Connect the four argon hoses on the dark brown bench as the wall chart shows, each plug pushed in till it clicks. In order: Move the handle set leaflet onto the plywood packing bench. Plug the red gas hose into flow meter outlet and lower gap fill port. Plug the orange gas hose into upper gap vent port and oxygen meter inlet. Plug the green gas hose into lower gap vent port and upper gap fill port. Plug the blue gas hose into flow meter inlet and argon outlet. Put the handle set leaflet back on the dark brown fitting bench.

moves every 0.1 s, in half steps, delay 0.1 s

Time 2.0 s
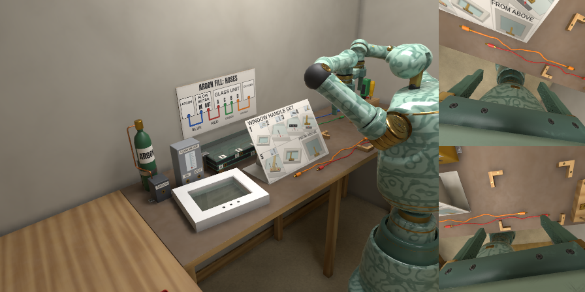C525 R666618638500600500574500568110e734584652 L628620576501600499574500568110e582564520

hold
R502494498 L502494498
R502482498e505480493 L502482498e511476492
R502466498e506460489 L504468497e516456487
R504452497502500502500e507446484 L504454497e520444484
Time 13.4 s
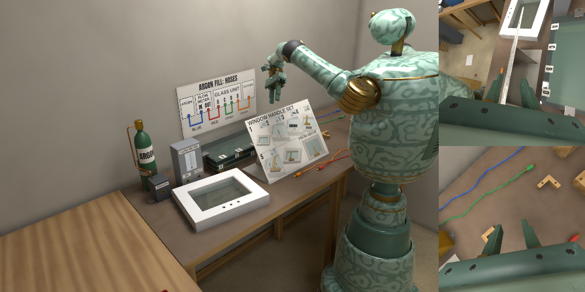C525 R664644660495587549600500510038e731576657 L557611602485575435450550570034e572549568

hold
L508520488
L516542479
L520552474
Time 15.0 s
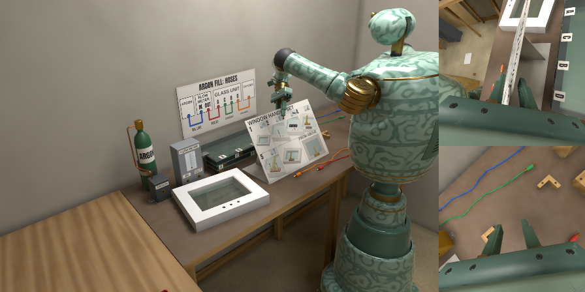C525 R664644660495587549600500510038e731576657 L563628594485575436449550570022e563555564

L500498498500500500496
hold
L502500498500500500496
hold
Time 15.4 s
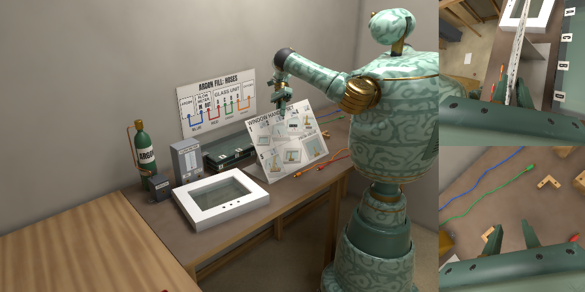C525 R664644660495587549600500510038e731576657 L563627594485575436449550570014e562555564

L500500500500500500496
hold
L500498500500500500497
hold
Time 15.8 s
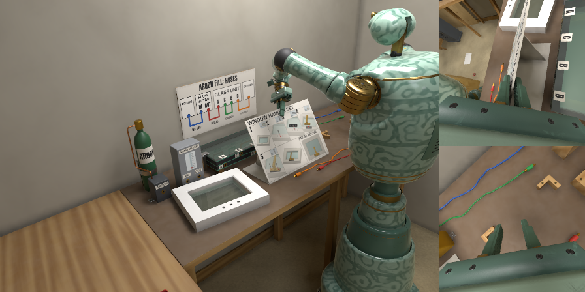C525 R664644660495587549600500510038e731576657 L563627594485575435449550570004e563555564

L502500498500500500497
hold
hold
hold
L506480491
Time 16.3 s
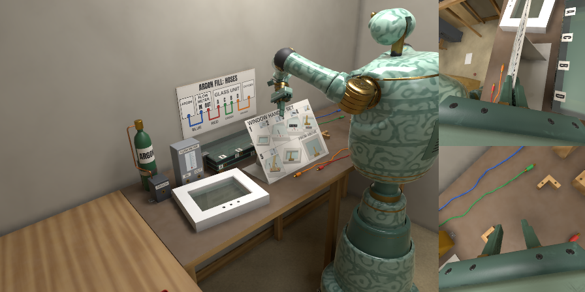C525 R664644660495587549600500510038e731576657 L563627594486575435449551570003e563555564

L513460481500500502506
L518448474500500500500
L523446469
L528444462
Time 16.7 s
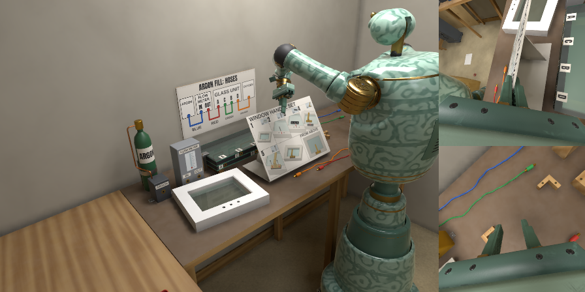C525 R664644660495587549600500510038e731576657 L565621591485575436449550570003e562550561

L530446454
L517452450
L499462449
L468476449
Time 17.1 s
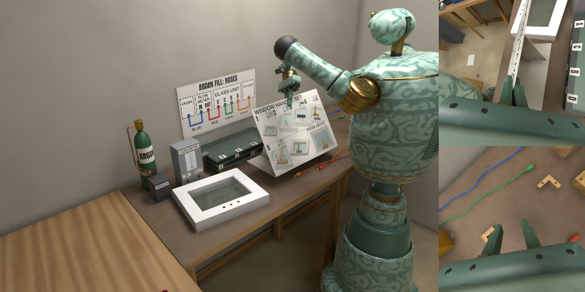C525 R664644660495587549600500510038e731576657 L570611582485575436449550570003e561542553

L442488451
L426494452500500500500
L420498451
L418498452e468508445
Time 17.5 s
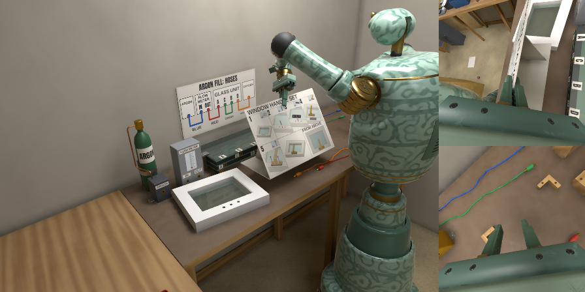C525 R664644660495587549600500510038e731576657 L560607572485575436449550570003e556538541

L416498452e468514445
L416500452e472514448
L416500452e475516450
L418498452e479514453
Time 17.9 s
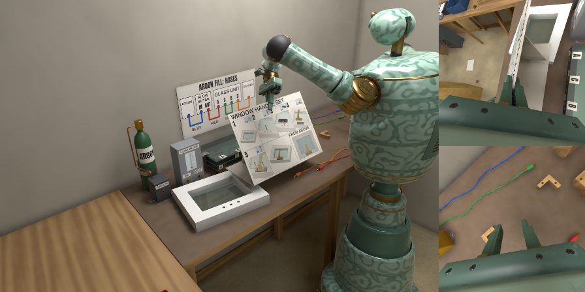C525 R664645660495587549600500510038e731576657 L543608562485575436450550570003e550540530

L416498452e480518455
L416498452e482518458
L416498452e482522458
L416498452e481526463
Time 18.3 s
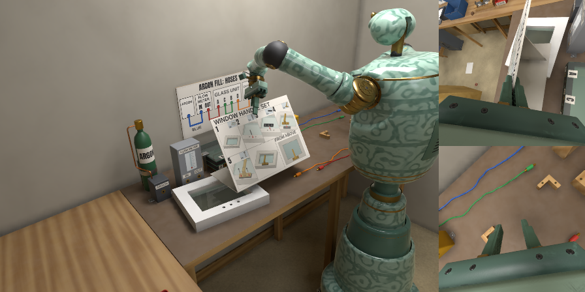C525 R664644660495587549600500510038e731576657 L526608552485575436449550570003e546543520

L416498452e481530465
L416498452e484528470
L418500450498500500500e488526476
L416498450e489524484
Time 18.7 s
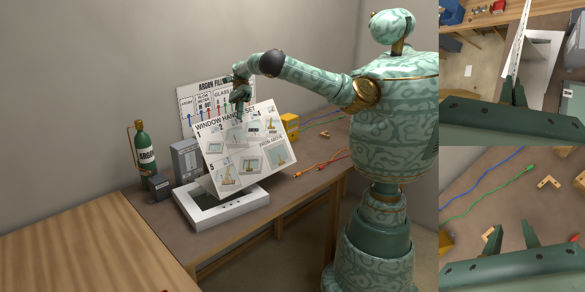C525 R664644660495587549600500510038e731576657 L509608543485576436450550571003e542549512

L423498455e490522490
L450498470
L479498487
hold
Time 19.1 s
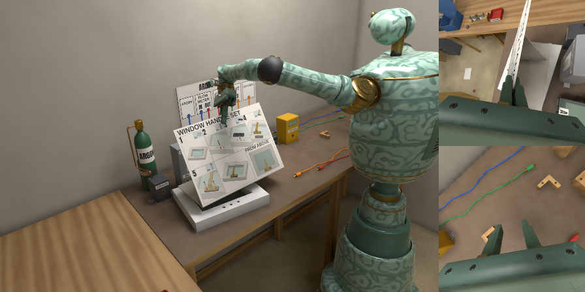C525 R663644660495587549600500510038e731576657 L495608534485575436449550570003e540553509

L502496500
hold
B500502500
B499506500
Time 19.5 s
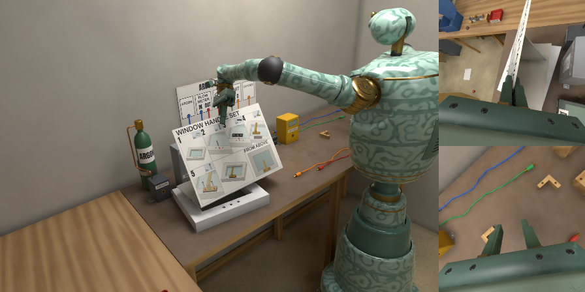C525 R664644660495587549600500510038e731576657 L494608534485575436449550570003e540553509

B499511500
B499515500
B498520500
B498524500
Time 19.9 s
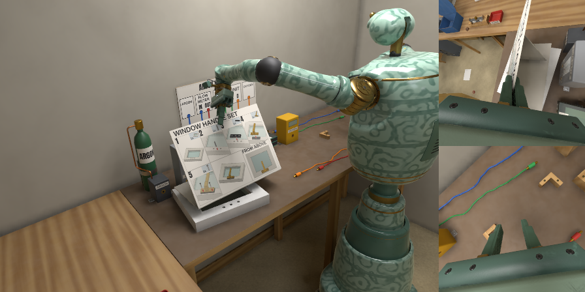C525 R661644657495587549600500510038e728576654 L491608531485575436449550570003e537553506

B497528500
B497532500
B496536500
L500498498 B496539501
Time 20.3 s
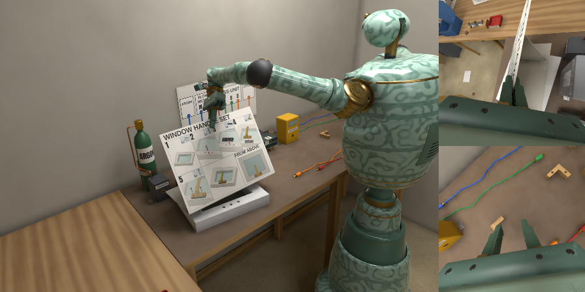C525 R652645650495587549600500510038e720576647 L483608524485575436449550570003e529553498

B496543501
B496546500
B496548500
B495551500
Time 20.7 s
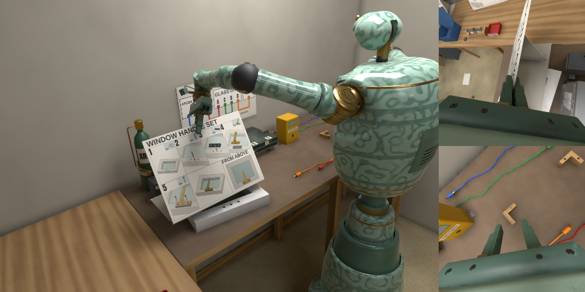C525 R639644638495587549599500510038e706576635 L469608512485575436449550570003e516553487

B495553500
B495554500
B495555501
B494557501
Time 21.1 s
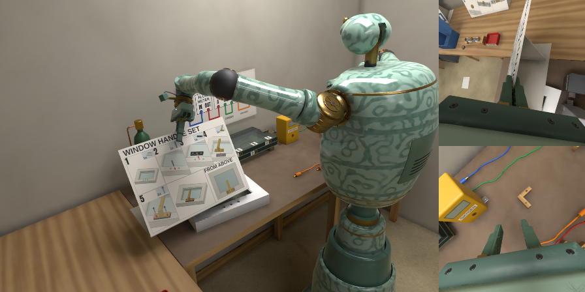C525 R622644624495587549599500510038e690576621 L453608497485575436449550570003e499553472

B494558500
B495558500
B495557500
B495557501
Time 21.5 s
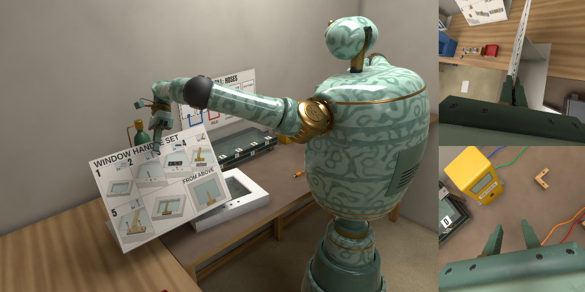C525 R604644607495587550599500510038e671576605 L435608481485575436449550570003e481553456

B494556500
B494555500
B495554500
L502496500498500500500 B495552501
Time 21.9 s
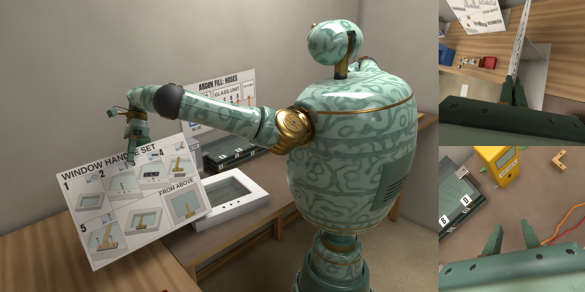C525 R586644592495587549599500510038e654576589 L417608465485575436449550570003e464553440

B495550501
B496547500
B496544500
L502498502 B496540500
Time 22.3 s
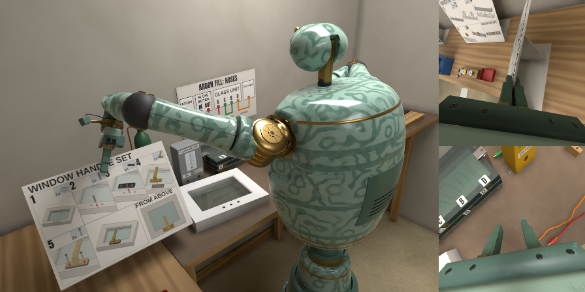C525 R570644578495587549599500510038e638576575 L401608451485575435449550570003e448553426

B496538500
B497534500
B497530500
B498526501
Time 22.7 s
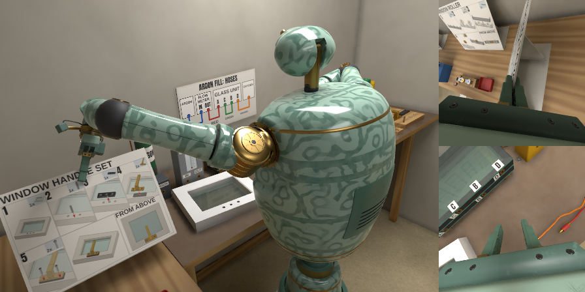C525 R558644567495587549599500510038e626576565 L389608440485575435449550570003e436553416

B498522500
B498517500
B499513500
B499509500
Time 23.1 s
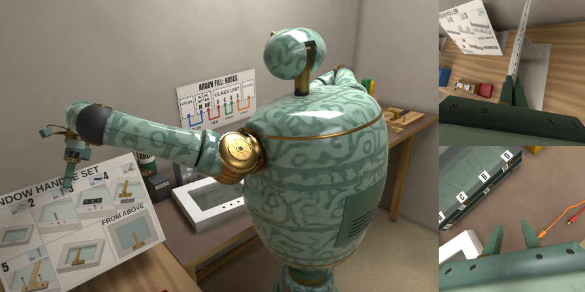C525 R551644561495587549599499510038e619576558 L382608434485575435449550570003e429553409

hold
hold
hold
hold
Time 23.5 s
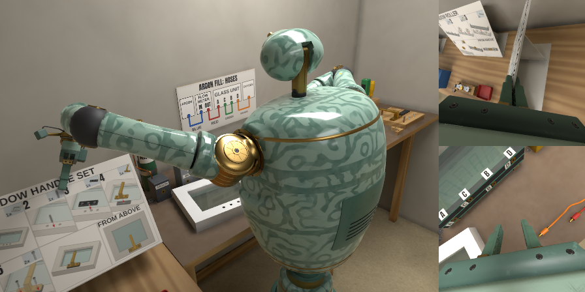C525 R549644559495587549599500510038e617576557 L380608432485575435449550570003e427553408

hold
hold
hold
hold
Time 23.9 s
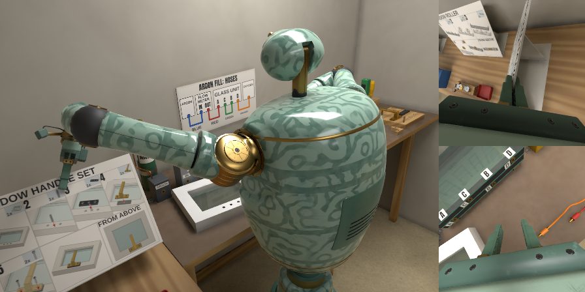C525 R549644559495587549599500510038e617576557 L380608432485575435449550570003e427553408

L488522502
L474546503
L476558502498500498500
L484552501
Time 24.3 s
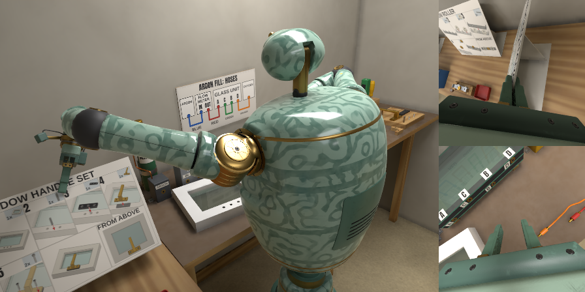C525 R550644559495587549599500510038e617576557 L378613433485575436449550570003e426556409

L494548501
L502542500
L502526500
hold
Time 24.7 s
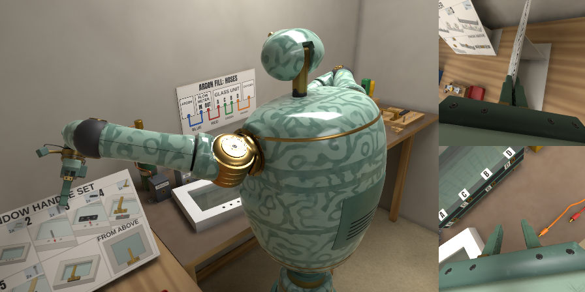C525 R549644559495587549599500510038e617576557 L376623433485575435449550570003e424562411

hold
hold
hold
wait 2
L504496499
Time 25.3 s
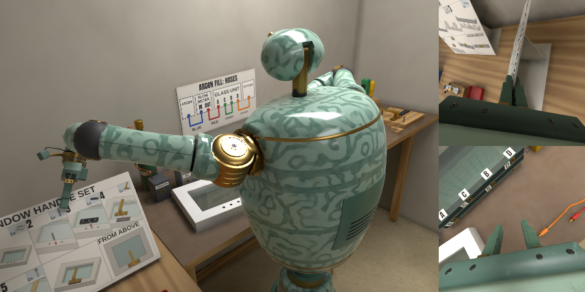C525 R549644559495587549599500510038e617576557 L376625433485575435449550570003e424563412

hold
hold
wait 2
L500502498
L500506498
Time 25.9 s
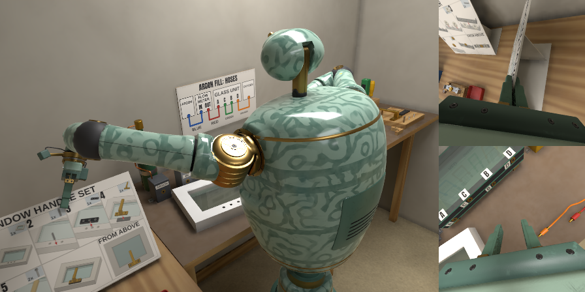C525 R549644559495587549599500510038e617576557 L376625433485575435449550570003e424563411

L502508500
L502508500
L502508500
L500508500
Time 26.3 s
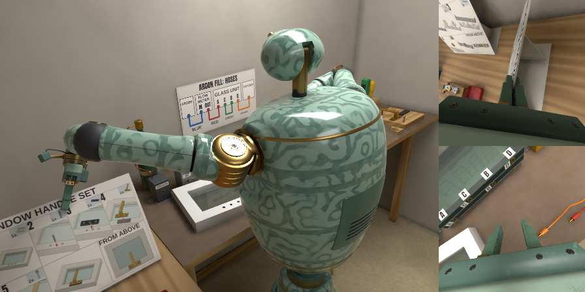C525 R549644559495587549599500510038e617576557 L376627433485575435449550570003e423564412

L502498500
hold
hold
hold
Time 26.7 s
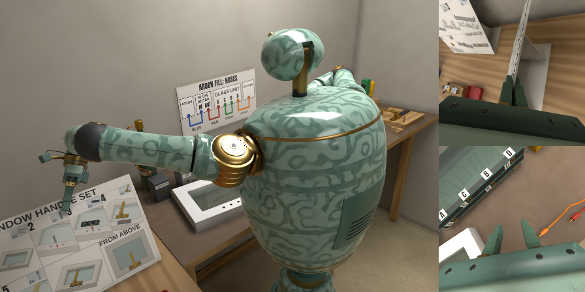C525 R549644559495587549599500510038e617576557 L376627433485575435449550570003e423564412

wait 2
L500496500498500500540
L500498500500500500540
L502498500500500500534
L502500498
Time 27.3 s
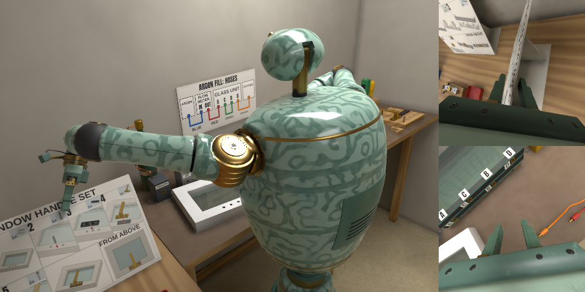C525 R549644559495587549599500510038e617576557 L376627433485575435449551570042e423564412

R500500498500500500469
R487504486498498500500 L495482507
R465512466494494499500 L485454521
R448518450491490497500 L479436532
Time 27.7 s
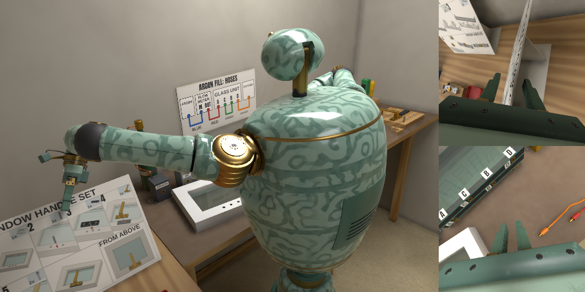C525 R548645558495587549599500511003e616576557 L376626433485575435449551570045e424564412

R443520445491490497500 L480436534500500500493
R443520445489490498500 L496458543504502501500
R445518445489490498500 L521490561509506504500
R445518445489490498500 L540516576514510508500
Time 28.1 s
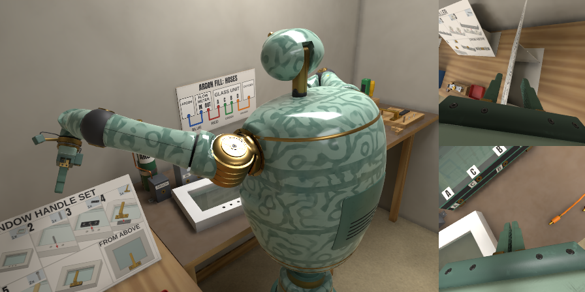C525 R537649548494590543598498518003e600578559 L372614441485575436449550571038e426559421

R445520445491490497500 L549530583516512507500
R445520445491488497500 L552536584518512507500
R445518445490488500500 L554538586518512509500
R445518445490490500500 L558538583518512509500e497522519
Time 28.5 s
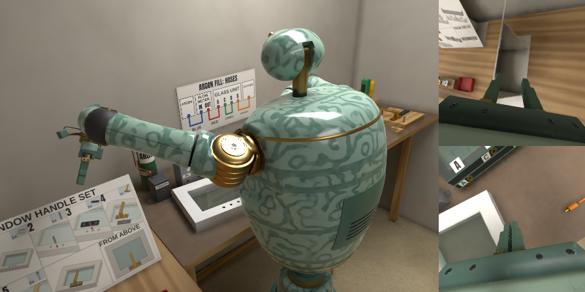C525 R526653536493593537597497525003e584582558 L381620458476580446453539579038e426560424

R445520445489490498500 L563538578518512507500e497524519
R445520445489490498500 L569538565518512507500e496524511
R446518447491490497500 L576536551518512507500e494524501
R445518445492490499500 L586536539519512507500e493524495
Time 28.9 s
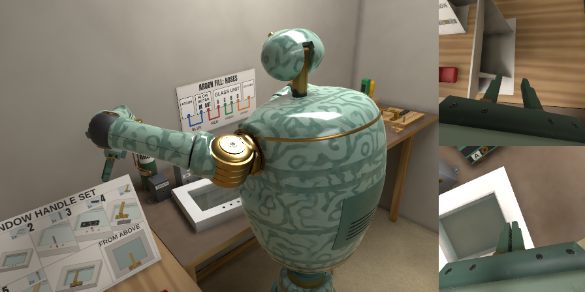C525 R514657525492595529595498532003e571586555 L394627474467584458458527587038e426564428

R447518444490490500500 L593536530519512507500
R448518446489490498500e450532470 L594536528518512507500
R446518447489490498500 L596536527516510507500
R445520445491490497500 L596536527518510507500
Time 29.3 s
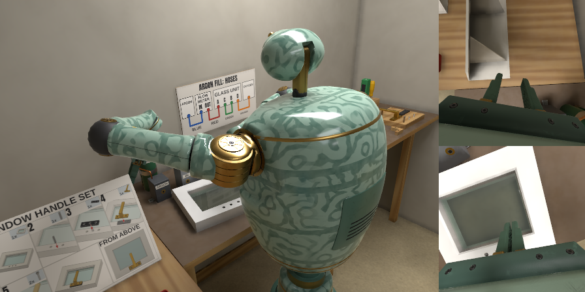C525 R503661514492597522592499539003e559592549 L413635481459587472465513593038e425568428

R445518445492490499500 L596534525518512507500
R460512458494492499500 L572526517513510504500
R482504481496496501500 L536512508
L509502503502500500500
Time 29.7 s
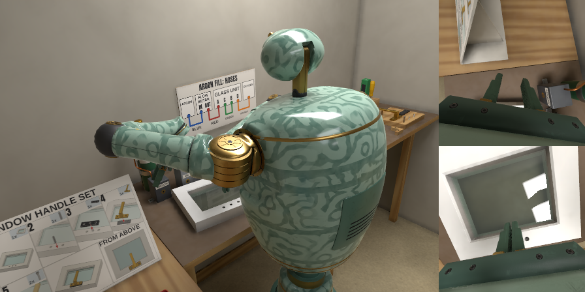C525 R492665503493598516589499545003e549596541 L431642486452587485472501596038e426572433

hold
R502500500
hold
R502506500
